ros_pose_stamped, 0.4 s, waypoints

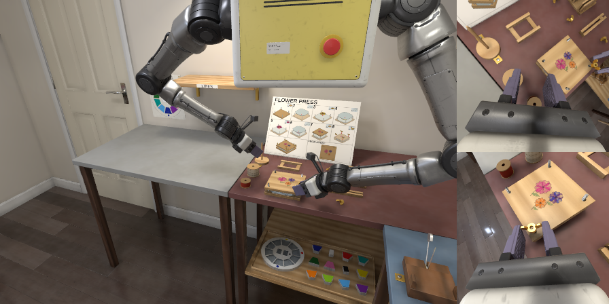R 164 -40 56, 48 66 -58, 81 -59 0, 33. L 295 144 140, 36 -60 -71, -85 -52 0, 42. Base. Camera -744 14 633, 88 21 -43, 21 -98 -5
right_pose: {position: {x: 0.1636, y: -0.0401, z: 0.0561}, orientation: {x: -0.791, y: -0.405, z: -0.408, w: 0.209}}
right_gripper: {position: 0.0328}
left_pose: {position: {x: 0.2947, y: 0.1442, z: 0.1401}, orientation: {x: 0.806, y: -0.453, z: 0.331, w: 0.187}}
left_gripper: {position: 0.0424}
base: {forward: 0.0000, left: 0.0000, turn_left: 0.000}

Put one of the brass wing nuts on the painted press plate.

right_pose: {position: {x: 0.1638, y: -0.0405, z: 0.0496}, orientation: {x: -0.792, y: -0.404, z: -0.408, w: 0.208}}
right_gripper: {position: 0.0245}
left_pose: {position: {x: 0.2953, y: 0.1444, z: 0.1399}, orientation: {x: 0.806, y: -0.453, z: 0.331, w: 0.188}}
base: {forward: 0.0001, left: -0.0001, turn_left: -0.001}
